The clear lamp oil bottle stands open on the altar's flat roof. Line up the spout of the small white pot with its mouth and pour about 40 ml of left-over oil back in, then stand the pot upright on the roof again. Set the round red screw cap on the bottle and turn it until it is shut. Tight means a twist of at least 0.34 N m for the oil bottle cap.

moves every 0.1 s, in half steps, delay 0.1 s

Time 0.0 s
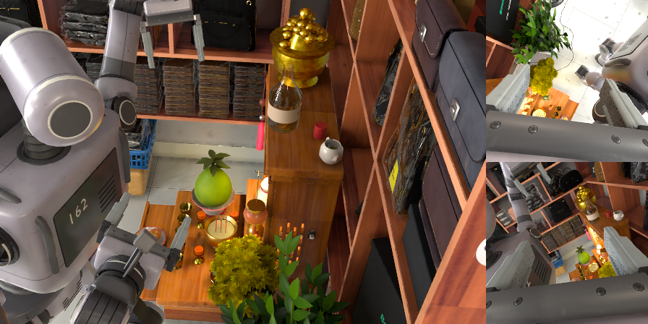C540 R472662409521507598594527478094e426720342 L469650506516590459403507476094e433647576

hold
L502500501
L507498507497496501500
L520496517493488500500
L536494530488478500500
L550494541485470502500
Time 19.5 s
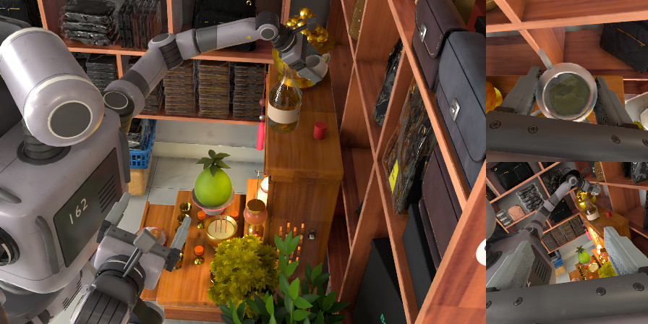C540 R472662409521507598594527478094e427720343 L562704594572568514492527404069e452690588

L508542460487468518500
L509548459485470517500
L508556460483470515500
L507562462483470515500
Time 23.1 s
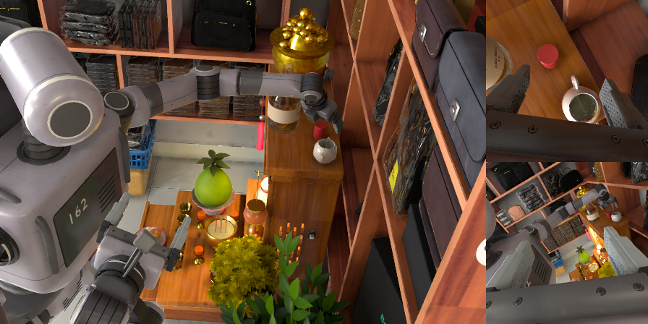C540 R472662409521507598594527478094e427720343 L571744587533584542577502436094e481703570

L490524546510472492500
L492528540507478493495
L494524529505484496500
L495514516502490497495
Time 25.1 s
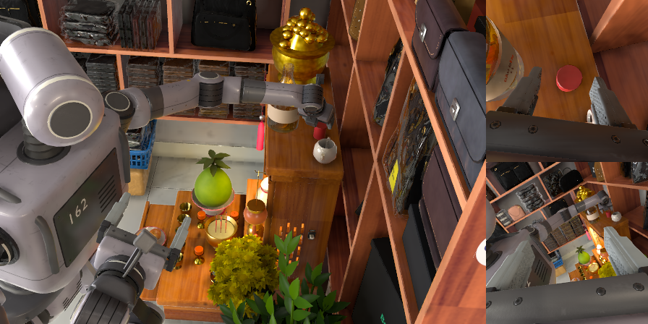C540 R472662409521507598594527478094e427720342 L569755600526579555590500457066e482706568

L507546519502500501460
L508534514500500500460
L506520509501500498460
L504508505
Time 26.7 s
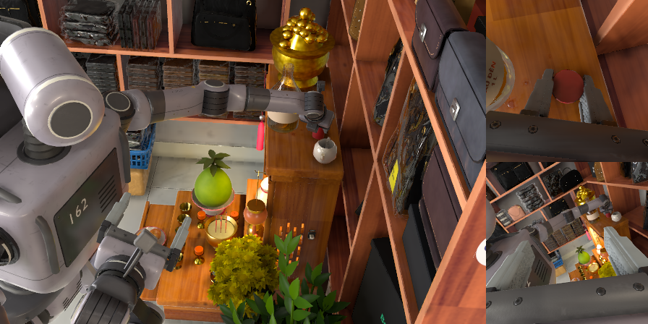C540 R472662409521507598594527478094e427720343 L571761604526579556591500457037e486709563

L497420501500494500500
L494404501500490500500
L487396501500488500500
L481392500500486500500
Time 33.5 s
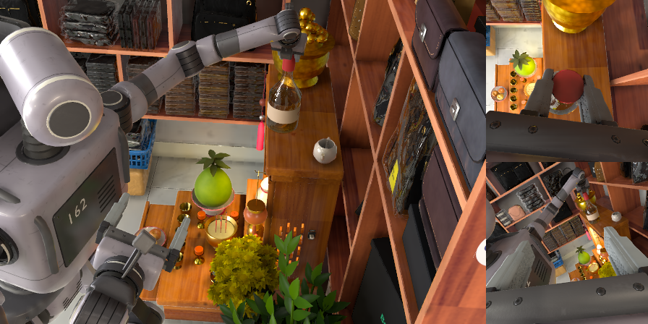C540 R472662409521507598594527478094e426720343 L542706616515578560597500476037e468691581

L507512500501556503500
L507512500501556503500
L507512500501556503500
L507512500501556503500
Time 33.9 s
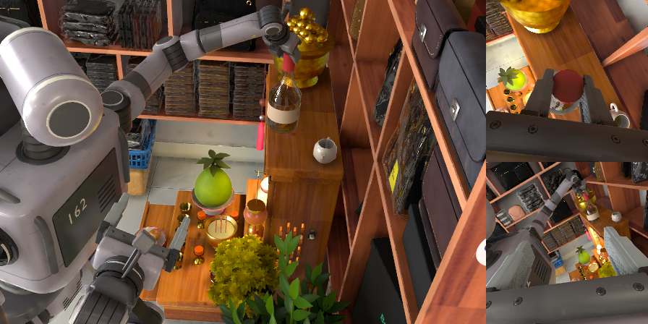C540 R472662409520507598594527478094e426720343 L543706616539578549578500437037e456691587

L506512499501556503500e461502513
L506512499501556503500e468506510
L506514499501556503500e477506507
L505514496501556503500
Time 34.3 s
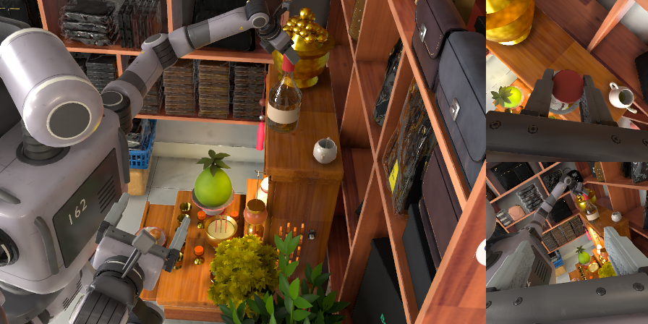C540 R472662409521507598594527478094e427720342 L544706615555578530548500412037e448691590

L504512498501556503500
L504512498501554503500
L504512498501552503500
L503510495502550501500
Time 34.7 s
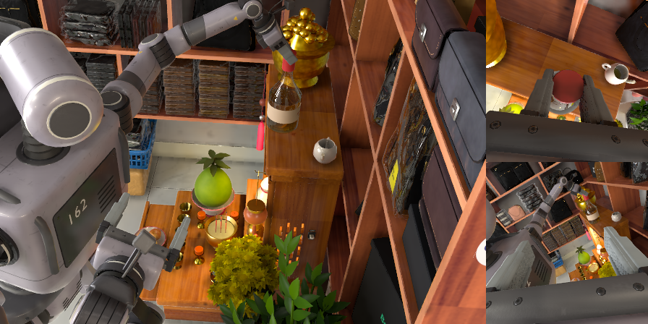C540 R472662409521507598594527478094e427720343 L544706615562578510516500401037e446692590

L503508495502542501500
L504508498502532504523
L504508498502518501500
L503508499502508501500
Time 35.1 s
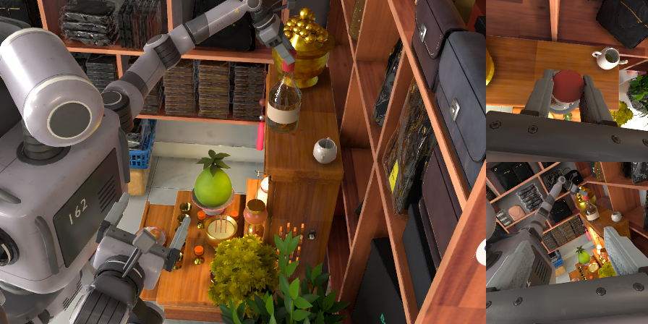C540 R472662409521507598594527478094e427720342 L544706614562578491485500401036e450692589

hold
hold
hold
hold
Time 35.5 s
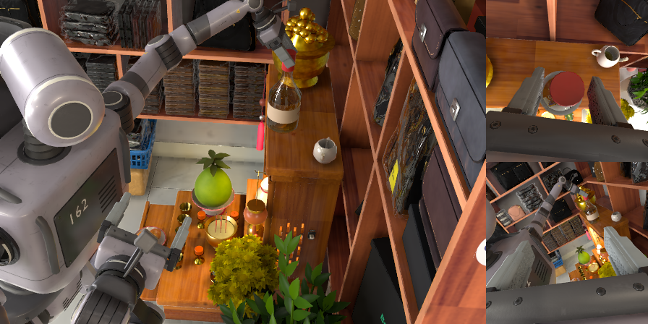C540 R472662409521507598594527478094e427720342 L544707614562578490484501401060e450692589

hold
hold
L500500500500486500500
L501500503500470500500
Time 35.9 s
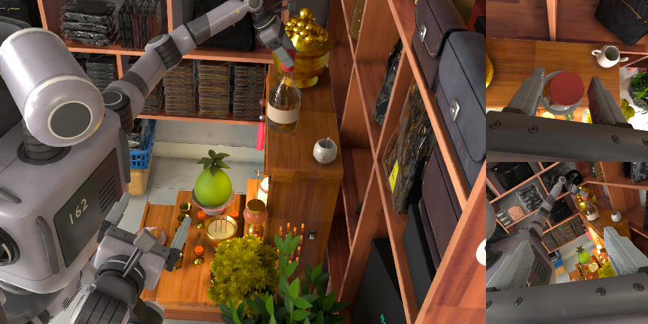C540 R472662409521507598594527478094e427720342 L544707614562578491484501401060e450692589

L501502506500454500500
L501502506500442500500
L500504507501434498500
L500502507501430498500
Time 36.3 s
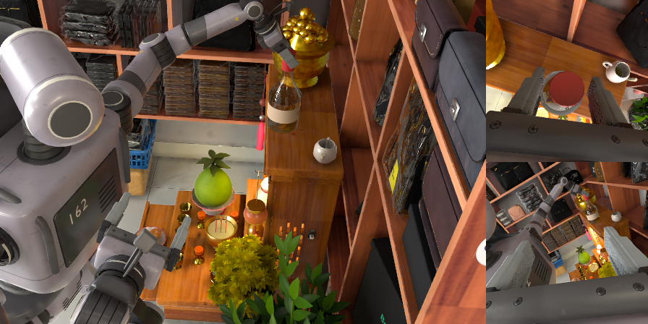C540 R472662409521507598594527478094e427720342 L544707615561578513519501402060e446691590

L499504509501430498500
L499504509499430497500
L497504508499428497500
L496504507501428498500
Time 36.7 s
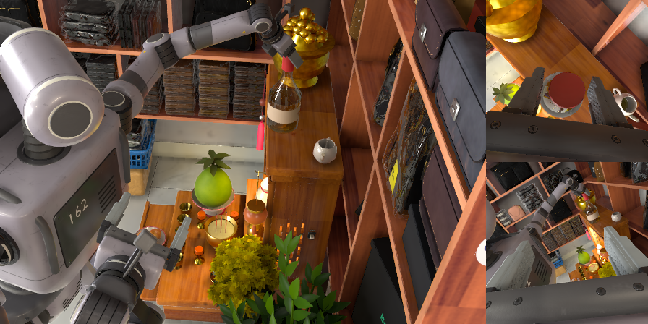C540 R472662409521507598594527478094e427720343 L544708617548578541564500423060e449691589

L493504507500428500500
L493504507500428500500
L492502505501432498500e565500468
Re497498498 L492500502501438498500e562494466
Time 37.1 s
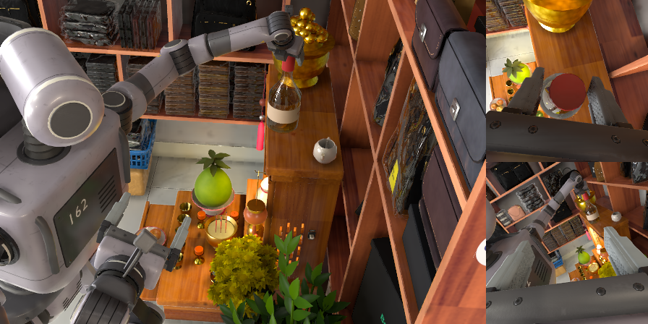C540 R472662409521507598594527478094e427720342 L543709618522578559594500465060e461692585

L492500502501448498500
L493500500500462500460
L497500498502478501460
L498500499500492500460
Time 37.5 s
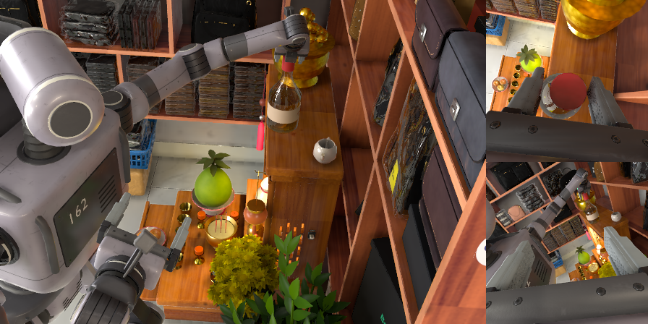C540 R472662409521507598594527478094e426720342 L541709619503578563600500496060e472691578

hold
hold
L500500500500500500460
L500500500500502500500
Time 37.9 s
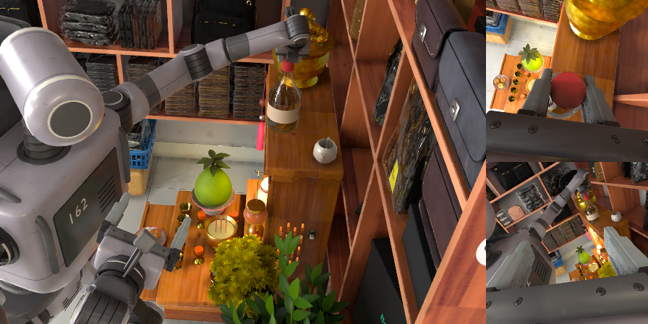C540 R472662409521507598594527478094e426720342 L541709618501578563600500499040e473691578

L502502501500512500500
L503502502500526500500
L506504501500540500500
L508506503500550500500
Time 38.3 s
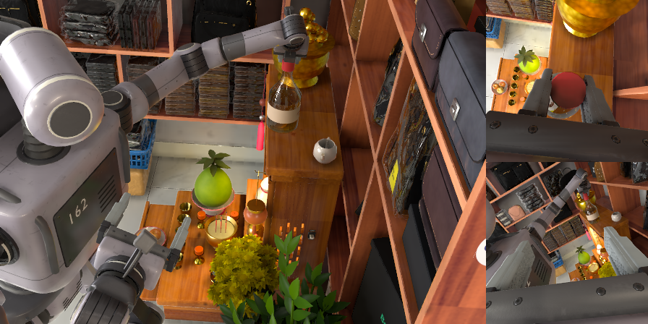C540 R472662409520507598594527478094e426720342 L542709618508578562599500487039e471692579

L509506501500556500500
L510508499499560502500
L510508499499562502500
L510508499499562502500
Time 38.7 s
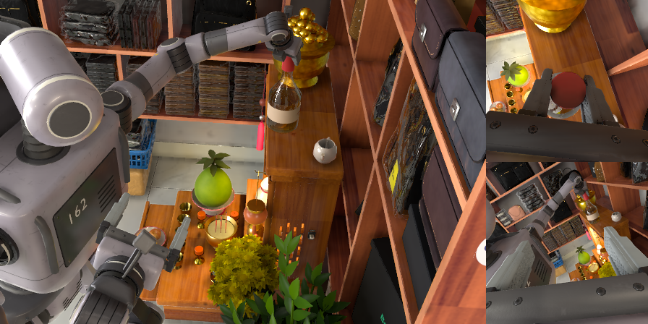C540 R472662409520507598594527478094e426720342 L543709618529578556589500454039e459692586

L509508496499562502500
L509510496499562502500
L508510495499562502500e469506511
L508510495499562502500
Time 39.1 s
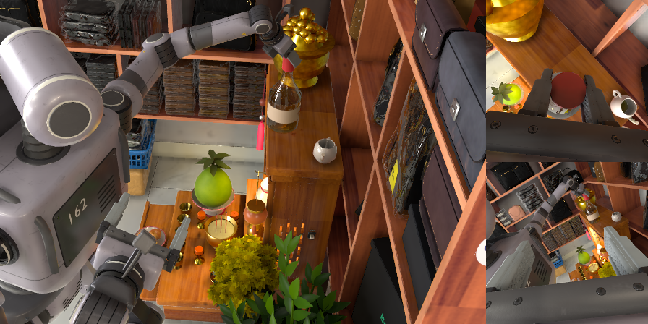C540 R472662409520507598594527478094e426720342 L544709617550577539561500421039e449691589

L509510494499562502500
L506508494499562502500
L504508493499560502500
L504506493499556502500
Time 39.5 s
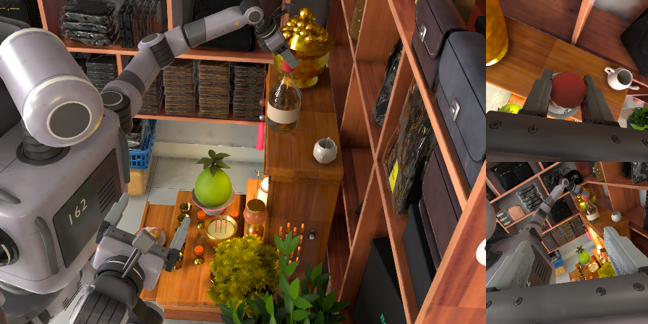C540 R472662409521507598594527478094e426720342 L545709615563577510516500401039e446692590

L504506493499546502500
L503504495499534502520
L502504497499520502500
hold
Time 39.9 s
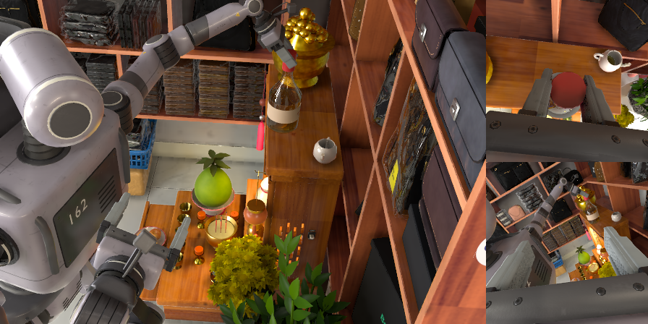C540 R472662409521507598594527478094e426720342 L545709614563577492487500401039e449692589

hold
hold
L501502498
L500500500500498500500
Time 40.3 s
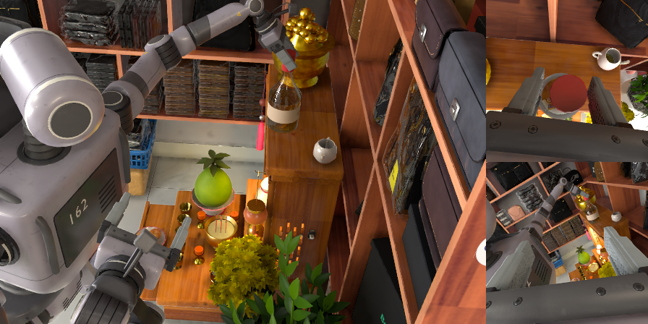C540 R472662409521507598594527478094e426720342 L546709614563577491485500401059e450692589

L501500503500486500500
L500500504502472501500
L499500506502456501500
L500498507500444500500
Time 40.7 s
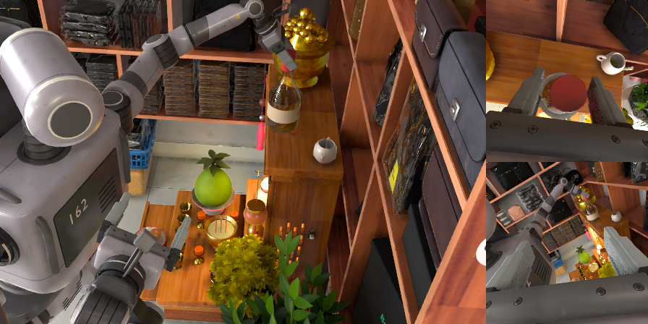C540 R472662409521507598594527478094e426720342 L546709615563578500499500400059e448692590

L499500509501436498500
L497500508501430498500
L495500508501428498500
L495498508498430499500
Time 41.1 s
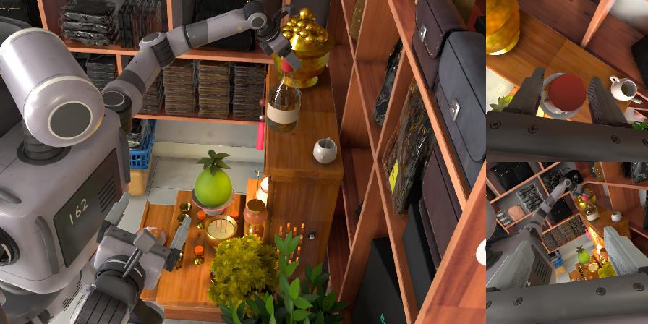C540 R472662409521507598594527478094e426720342 L545709616558578524538501407059e446691590

L496498507498430499500
L494500506500430500500
L492500505502428501500
L490500505501430498500
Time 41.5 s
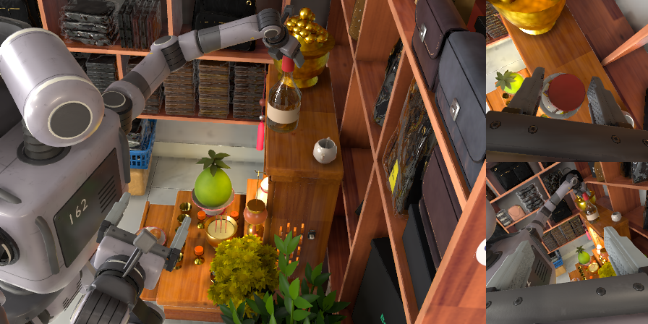C540 R472662409521507598594527478094e426720342 L544709618536578551582500442059e454691588

Re500498500 L491500504501432498500e564500469
L490500501501436498500
L494496499502448501500
L494500499502460501500
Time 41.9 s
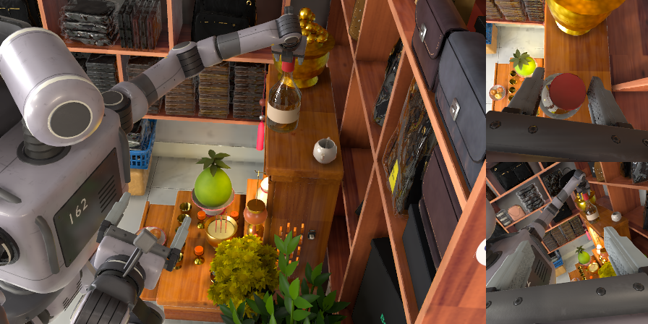C540 R472662409521507598594527478094e426720342 L542709619513578562598499481059e467692581

L496500500500478500500
hold
L499500502
hold
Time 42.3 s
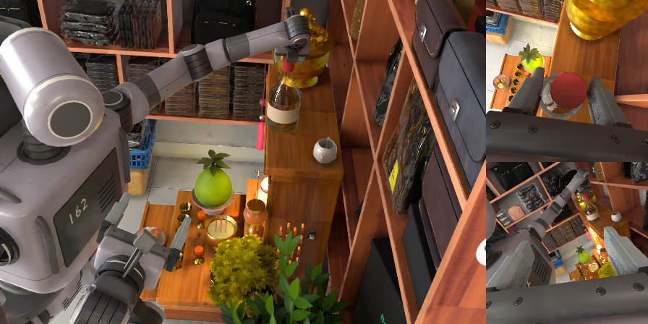C540 R472662409521507598594527478094e426720342 L541709618500578563600500500059e473691577

hold
hold
hold
L501502503
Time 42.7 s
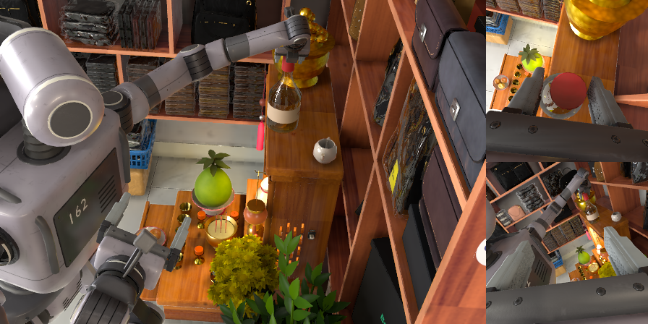C540 R472662409521507598594527478094e426720342 L541709618501578563600500499059e473692578

hold
hold
hold
L500498500500500500460
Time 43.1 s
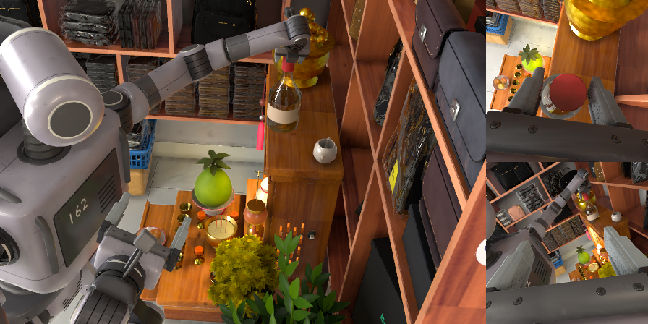C540 R472662409521507598594527478094e426720342 L541710619501578563600500499059e473692578

L500500500500500500460
L500500500500500500460
hold
hold
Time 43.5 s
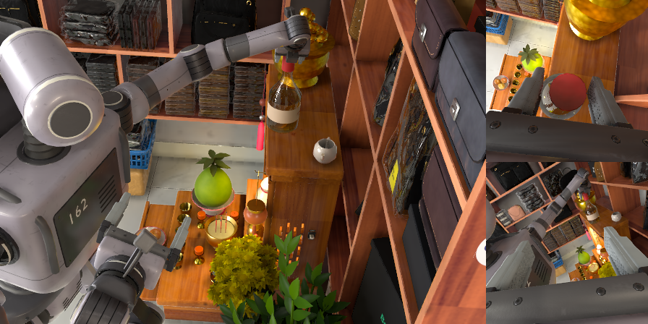C540 R472662409521507598594527478094e426720342 L541709619501578563600500499059e473692578

hold
L500500500500500500460
L500500500500500500490
L500500500500502500490
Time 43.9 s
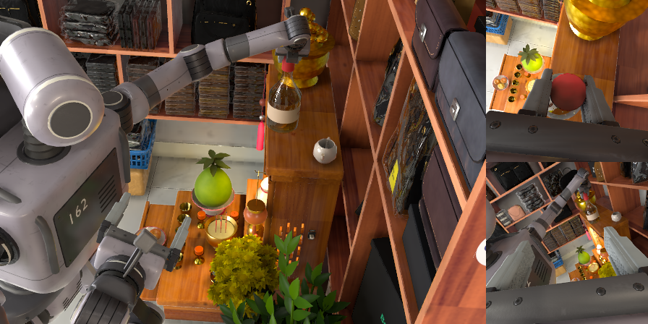C540 R472662409521507598594527478094e426720342 L541709619501578563600500499039e473692578

L500502500500510500490
L502506501499522502500
L503510502499532502500
L505512503499536502500
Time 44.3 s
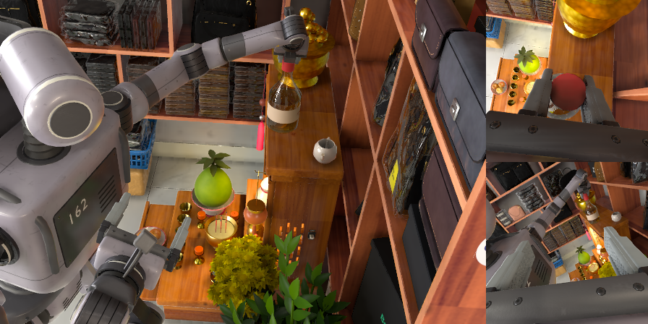C540 R472662409521507598594527478094e426720342 L542709619507578563599500489039e471692579

L505516503499540502500
L506518501499540502500
L508522503498540503500
L508526503498540503500
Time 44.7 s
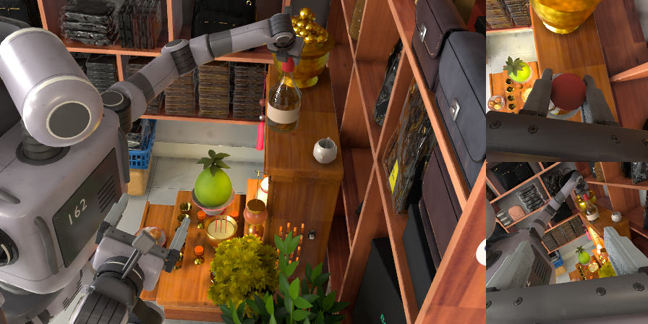C540 R472662409521507598594527478094e426720342 L543709618523577559594499465039e462692584

L508530503498540503500
L508532503498540503500
L508536503498540503500
L508540503498540503500
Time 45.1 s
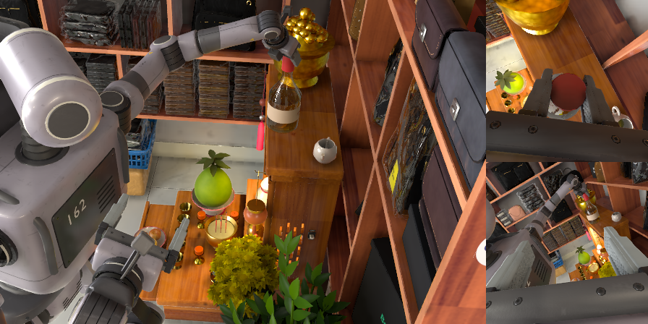C540 R471662408521507598594526478094e426720342 L544709618541577549578499437039e454691588

L508544503498540503500
L508548503499540506500
L508550503499540506500
L508550503499540506500
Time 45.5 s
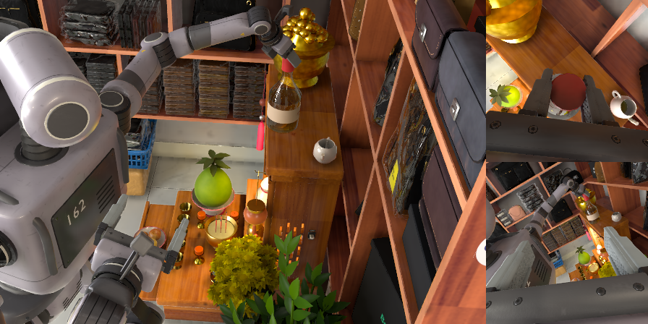C540 R471662408521507598594526478094e426720342 L545709617553576536557499418039e448691590

L508550503499540506500
L508552503499540506500
L507552504499534506500
L507552504497528508500
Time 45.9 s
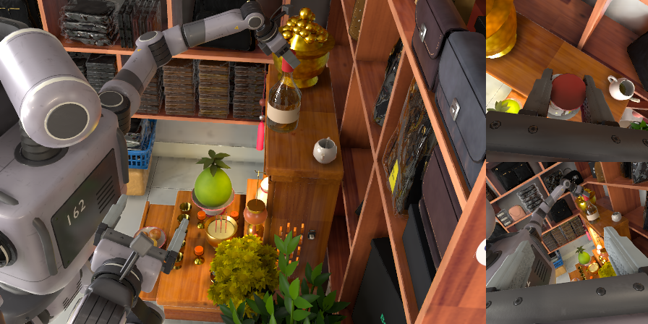C540 R471662408521507598594526478094e426720342 L545709616562576520532499405039e445690591

L507554504499526509500
L507554504500528507500
L507554504499524509500
L506510509499494502500
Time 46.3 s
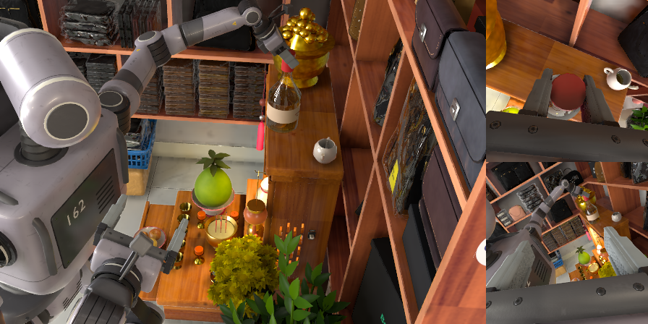C540 R471662408521507598594526478094e426720342 L545709615565575511517499402039e444690591

hold
R506500506
hold
L502512504
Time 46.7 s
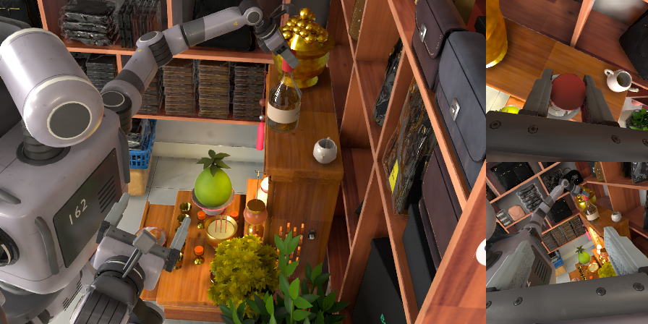C540 R472662409521507598594527478094e426720342 L545709616564576513522499402039e444690591

L502504501500500500500
hold
hold
hold
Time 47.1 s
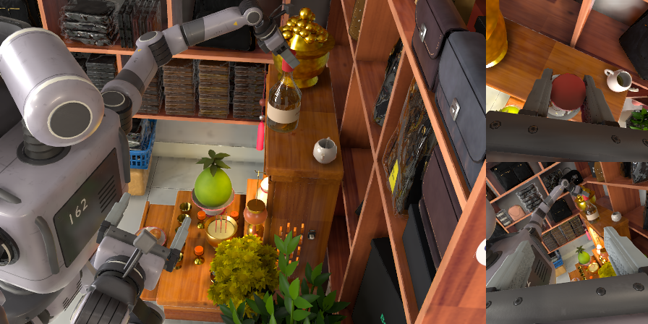C540 R472662409521507598594527478094e426720342 L545709616564576513522499402039e444690591

L500500500
hold
hold
hold
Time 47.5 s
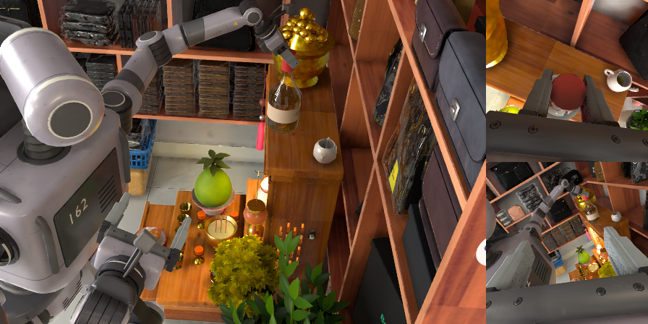C540 R472662409521507598594527478094e426720342 L545709616564576513522499402039e444690591

L502500501500500500520
hold
L500500500
hold
